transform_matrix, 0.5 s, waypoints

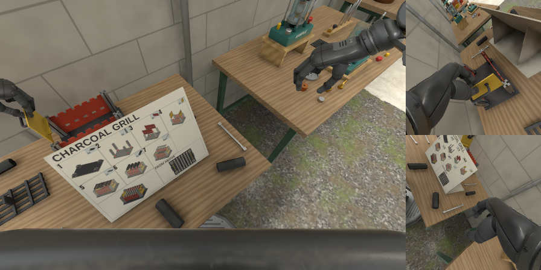R 440 -299 1103, 0 0 -100, 32 95 0, 40, tips 15 19 124, 23 74 126, 7 74 125, -10 41 67, -21 39 60. L 404 541 1027, 1 -3 -100, -58 81 -3, 0, tips 15 -41 125, 23 -54 126, 7 -54 125, -10 -43 56, -22 -42 51. Base. Head 0 58. Camera 61 2 1458, 53 0 -85, 0 -100 0
right matrix: -0.949 0.316 -0.001 0.440 0.316 0.949 0.002 -0.299 0.001 0.001 -1.000 1.103; gripper: 0.040; thumb: 0.015 0.019 0.124; index: 0.023 0.074 0.126; middle: 0.007 0.074 0.125; ring: -0.010 0.041 0.067; little: -0.021 0.039 0.060
left matrix: -0.812 -0.583 0.008 0.404 -0.583 0.812 -0.026 0.541 0.009 -0.026 -1.000 1.027; gripper: 0.000; thumb: 0.015 -0.041 0.125; index: 0.023 -0.054 0.126; middle: 0.007 -0.054 0.125; ring: -0.010 -0.043 0.056; little: -0.022 -0.042 0.051
base: 0.000 0.000 0.000
head: 0.001 1.013

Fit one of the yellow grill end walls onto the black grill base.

right matrix: -0.949 0.316 -0.001 0.440 0.316 0.949 0.002 -0.299 0.001 0.002 -1.000 1.103; ring: -0.010 0.041 0.066; little: -0.021 0.039 0.059
left matrix: -0.814 -0.581 0.008 0.403 -0.581 0.813 -0.028 0.540 0.010 -0.027 -1.000 0.983; thumb: 0.017 -0.059 0.118; index: 0.021 -0.045 0.122; middle: 0.006 -0.046 0.121; ring: -0.011 -0.043 0.056
